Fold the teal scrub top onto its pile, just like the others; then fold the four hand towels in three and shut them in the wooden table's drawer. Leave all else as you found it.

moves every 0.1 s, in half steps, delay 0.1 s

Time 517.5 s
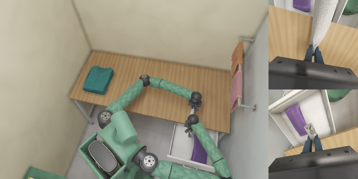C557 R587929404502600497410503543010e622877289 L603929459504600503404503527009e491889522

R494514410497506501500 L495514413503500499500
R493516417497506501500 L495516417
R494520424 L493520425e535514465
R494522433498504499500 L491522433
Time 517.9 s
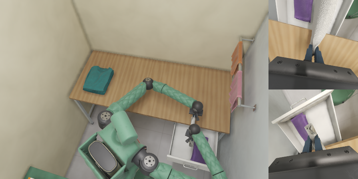C557 R587933387502600496411504546010e614876269 L602933441505600505404503527009e498892515

R492524448498506499500 L492524448503500499500
R493528459 L494530458
R494538469497502501500 L494538469501500498500
R494546474496502500500 L492546473
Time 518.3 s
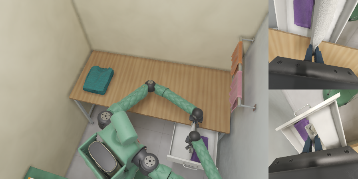C557 R586940379502600494412504547010e609877259 L602940433506600506404504527009e502896510

R494550478 L493550480501500498500
R493552485 L493554483
R492550489498500499500 L493550487501500498500e501526489
R495544493 L493544492
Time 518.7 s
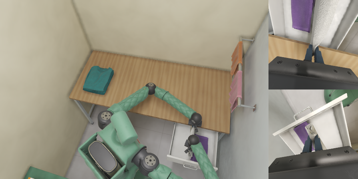C557 R586952375502600493412505548010e608879257 L601952429506600506404505527009e502902508

R496536495 L495534497501500498500
R495526497499502497500 L496528500
R496516500 L496518500
R496508500 L496508500
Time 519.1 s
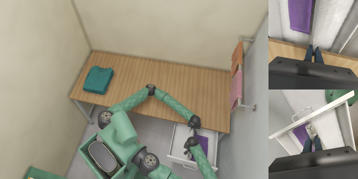C557 R585958374503600492412506548010e608881257 L600958428507600507404505527009e501906508

L496502500
hold
R497498501 L497496501
hold
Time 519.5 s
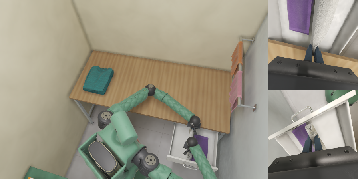C557 R585959374503600492412506548010e608881258 L600959428507600507404505527009e501906508

hold
hold
R496496500 L496496500
L495496502
R495496502
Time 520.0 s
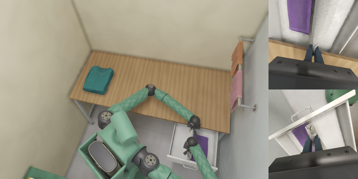C557 R585959374503600492412506548010e608882258 L600959428507600507404505527009e501906508

hold
hold
R498498499
hold
hold
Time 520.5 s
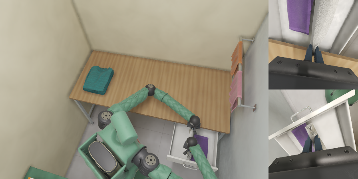C557 R585959375503600492412506548010e608882258 L600959428507600507404505527009e501906508

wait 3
R497510501e505498503 L497510501
R497528501 L497528501
R497552501 L497554501
R496572498 L497572501e499536486
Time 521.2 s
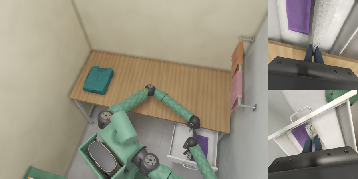C557 R585964375503600492412506548010e609883259 L600964429507600507404505527009e500910507

R496578500 L495580502e499534486
R493574501 L493574501
R487560502 L485560503501500498500
R479550505 L478550506503500499500
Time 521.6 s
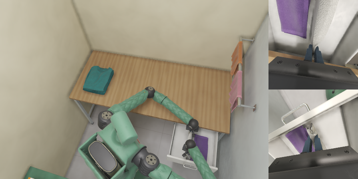C557 R583982375503600492412506548010e610889263 L598982429507599507404505527009e498917506

R470538509 L470536509503500499500
R463532509 L463534509
R460530510 L462532511
R463530509 L465530510503500499500e482514508
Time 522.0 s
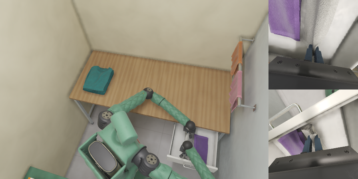C557 R578990377503600492412506548010e612895268 L592990430508599508404505527009e492922509

R466528509 L466528509e485512507
R466526509e510520528 L466524509e482514508
R467522510 L467522510e480516507
R470516509 L471518507e483512507
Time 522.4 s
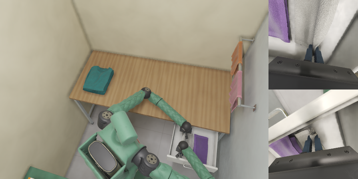C557 R570997379503600492412506548010e613900274 L585997432508599509404505527009e487924511

R477512504 L477512505
R485506503 L486504504
L493500501
hold
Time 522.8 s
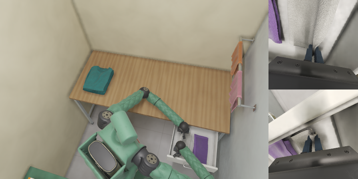C557 R566999380503600492412506548010e614902276 L582999433508599509404505527009e485925512

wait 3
R497496501500500500505 L497496501
R496498500
R496498500502500501510 L495498502499500502505
R493498501502500501503 L492498502
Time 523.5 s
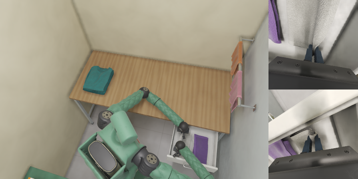C557 R566999380503600493412506547021e613902276 L581999433508599509404505527009e485925513

R490496501 L490496501501500503515
R489496503501500503500 L490496501
R489496503501500503517 L490496501501500503508
R489496503501500503500 L487496502
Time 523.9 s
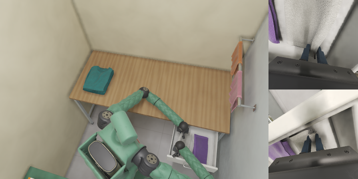C557 R564999380501600494412504547021e613902276 L580999434505599509404503527032e484925513

R486496504 L486496504501500503500
R484496505503500504500 L484496505503500504500
R481494506 L481494506503498504500
R479492505503502504500 L478492506502498505500
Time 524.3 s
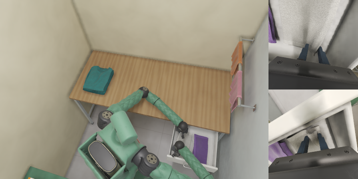C557 R561999381499600495412501548032e614903277 L576999435503599510404500527032e483925514

R479490505503502504500 L480490507
R485488503503500504500 L485488506501500503500
R489486503503500504500 L490484501501500503500
R495476502 L496476498501500503500e513488498
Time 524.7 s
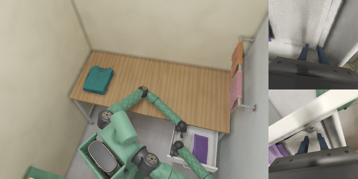C557 R559997382496600496412498548032e613903276 L574997436500599511404498526032e482924515

R500466500 L501466498e513482500
R504456497 L503454499e512480502
R504450497 L503448499e510480503
R510442499 L508442498e517476498
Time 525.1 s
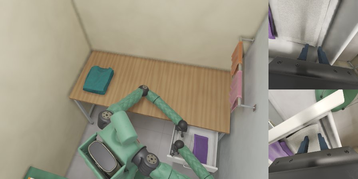C557 R559988381495600497412497548032e613899274 L574988435500599511404497527032e484919516

R519436494 L519438494e524474493
R533432490 L534432491e535470485
R547426489 L549424490e546462479
R557422488 L555422487
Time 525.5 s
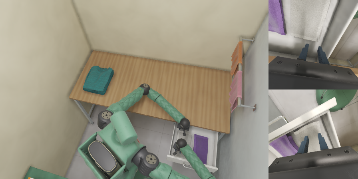C557 R567974380495600497412497548032e612890267 L582974434499599511404497526032e491912515

R560424487 L558424486
R552432488 L552432488
R542444491 L543444492
R528462495 L528462495
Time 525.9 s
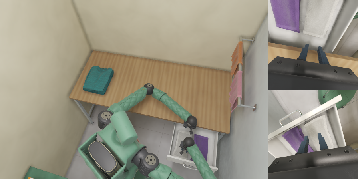C557 R579959378495600497412497548032e608882259 L594959432499599511404496526032e500905510

R515478497 L515476497
R507488499 L505486498
hold
hold
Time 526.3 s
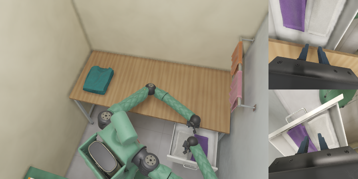C557 R581957377495600497412497548032e608881257 L596957431499599511404496526032e502903508

hold
R504490502501498498500 L506488510498500499500
R511484506501496498504 L514476524497500496504e500488504
R521476512501494498500 L525462541494500494500e496480511
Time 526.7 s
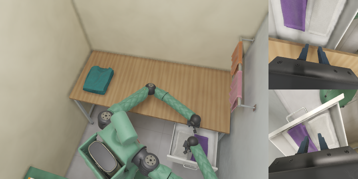C557 R583955378496600497412498547032e608880257 L598954433500600510404498526032e501902510

R529468514501494498507 L532452554492500493507
R534464514501494498500 L537446561492500493500
R535462515502492496500 L539444562493502492500
R534464514502492496500 L537444561491502491500
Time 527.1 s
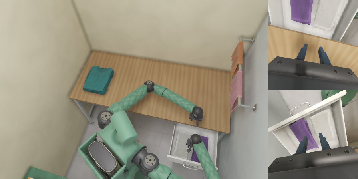C557 R591948381498600498409499541039e608879258 L607942448506600503404505527039e498897514

R535464515502492496505 L537444561491500491505e493476512
R533464516502492496500 L536446559493500492500e499478506
R531466515502494496500 L535446558493500492500e504482502
R524474511501494498500 L526460544494500494500
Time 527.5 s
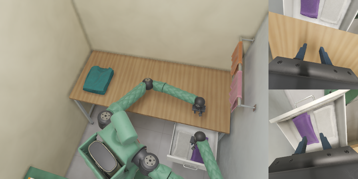C557 R598941384499600499407500537044e609877259 L615933460512599498404512527044e495892517

R515480506 L516472529496500495500
R508488502 L508484514
R500494500501500498500
hold
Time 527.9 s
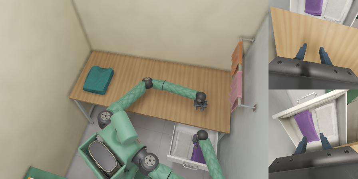C557 R601939385500600500406500535044e609877260 L617929464513599496405514527044e495891518

hold
hold
hold
Le509520487
hold
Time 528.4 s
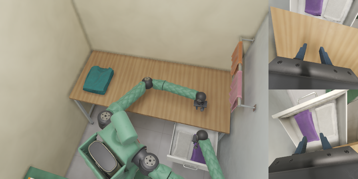C557 R600939385500600500406500535044e609877260 L617929464514599496405514527044e495892518

hold
hold
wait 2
L498496499
L502496496498500499500
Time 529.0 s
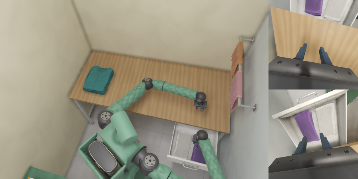C557 R600939385500600500406500535044e609877260 L617929464514599496405514527044e495893517

L507496492497502496500
L510496490495502493500e512498491
L514496487494502490500e510488494
L519494483495504488500e510484494
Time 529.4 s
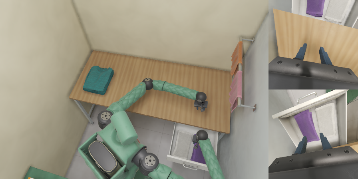C557 R600939385500600500406500535044e609877260 L620929462517598493405518527044e496891517

L520494479494504485500e510486494
L524492477491504484500e509482496
L528490474489504483500e509478496
Re505496507 L529488472490504481500e510476494
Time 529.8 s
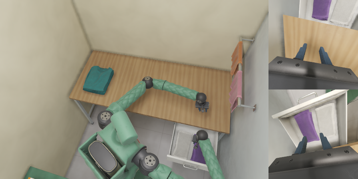C557 R600939385500600500406500535044e609877260 L625928457527595488409529529044e496886518

L530488471488506480500e510478494
L534484471487506477500e510474494
L534482471486504476500e506472497
L536476472485504473500e509464496
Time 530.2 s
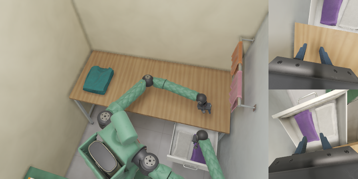C557 R600939385500600500406500535044e610876260 L634926450543587478417548529044e496878519

L534476475485504473500e510468494
L533472477485504473500e505470496
L531468481484502471500e507470495
Re503506506 L531464485482502470500e506466494
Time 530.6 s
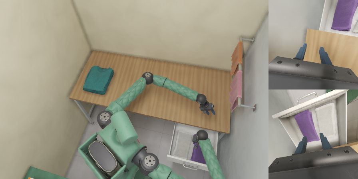C557 R600939385500600500406500535044e610876260 L642921445559574467430567524044e496869519

L530458491482500470500e506464494
L529452497483500468500e506466494
L524452502483500468500e506474494
L523446508483498468500e504468493
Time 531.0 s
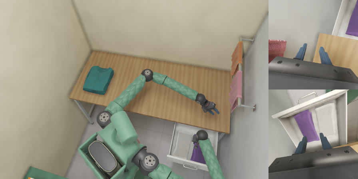C557 R600939385500600500406500535044e609876260 L649913444572557460445582516044e495858520

L520442513484496466500e504472493
L515438515484496466500e503480495
L507438520484496466500e498488499
L504436530485494465500e501490498
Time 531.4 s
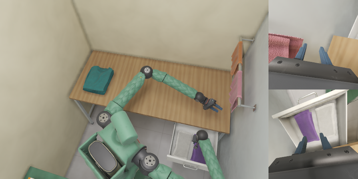C557 R600939385500600500406500535044e609876260 L653901448584532456466594505044e494845518

L503434536487492466500e497494501
L499432543487492466500e497494501
L495432547489492466500e499488497
L489430549488492468500e498480495
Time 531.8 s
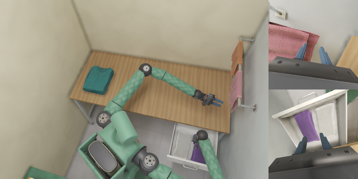C557 R600939385500600500406500535044e610876260 L655888458591506459491599495044e491838519

L487432550490492469500e503476490
L484434550492492468500e504476489
L481436551494492469500e504478489
L478440549492492473500e503482490
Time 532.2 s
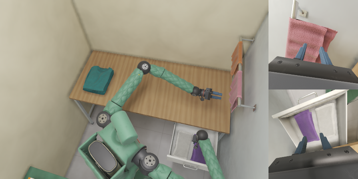C557 R600939385500600500406500535044e609876260 L652872470592479466518598488044e489830518

L476444548494492474500e503484490
L476450544495492477500e506488489
L475452541495492479500e508490490
L477456538497494480500e508492490
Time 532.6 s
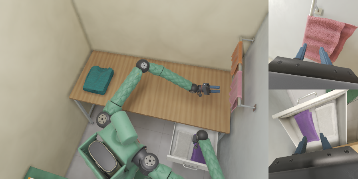C557 R600939385500600500406500535044e609876260 L647863479589464472533593486044e486824517

L478462531498494483500e509496491
L478470527499496486500e509498491
L481472522498496487500e511502492
L486480517499496490500e513508493
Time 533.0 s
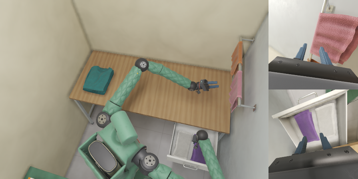C557 R600939385500600500406500535044e609876260 L643856485585453475545588487044e485820517

L490486510e515510494
L493492505499500497500e515512494
Le517514493
hold
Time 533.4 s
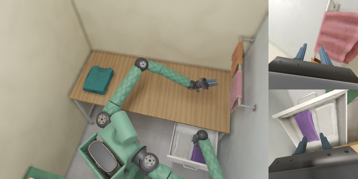C557 R600939385500600500406500535044e609876260 L642854487583450477548587486044e485819516

hold
hold
R495496504502500501500
R492498510504502502500
R490498515505506503500
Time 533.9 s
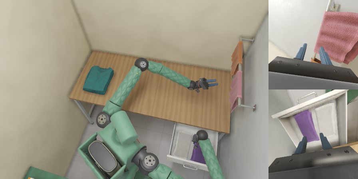C557 R600939386499600501407499536044e610876260 L642854487583450477548587486044e485819516

R488496521509508505500
R486496526512510507500e507496513
R480496532514512508500
R476494539515516510500
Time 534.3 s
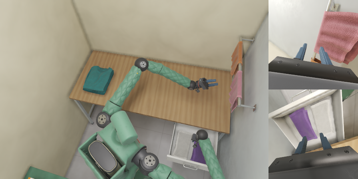C557 R597939392495599510410491543044e610876261 L642854487583450477548587486044e485819516

R475494546518518512500
R474490552521520516500e509504516
R471486553522522519500e509498516
R468482558523524520500e510500519
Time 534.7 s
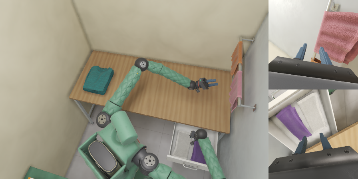C557 R592938402486596525419474553044e612876263 L642854487583450477548587486044e485819516

R465478563526526523500e509504516
R465472568526528528500e511504522
R466468570526530532500e513502523
R468462571525532534500e513506523
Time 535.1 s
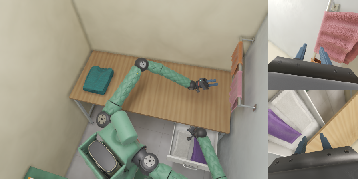C557 R586934415476587543436453561044e613876267 L642854487583450477548587486044e485819516

R470454572527534538500e511504522
R472448571527536542500e511500522
R474442572525536546500e513500526
R478438570526534548500e512504527
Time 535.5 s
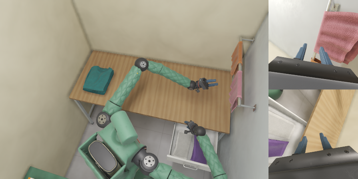C557 R579922432466565567477424561044e616876271 L642854487583450477548587486044e485819516

R483432568527534551500e512502527
R490428565527536556500e512500527
R496422562525536559500e513500526
R502420556525532562500e512502532
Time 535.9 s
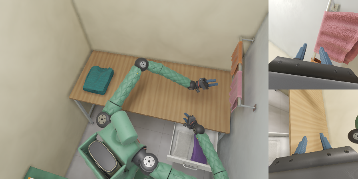C557 R577908446465537586525415547044e618874275 L642854487583450477548587486044e485819516

R505418553526530565500e513508534
R513418548526530565500
R524418540527530567500e512510532
R533422532528528565500e510516531
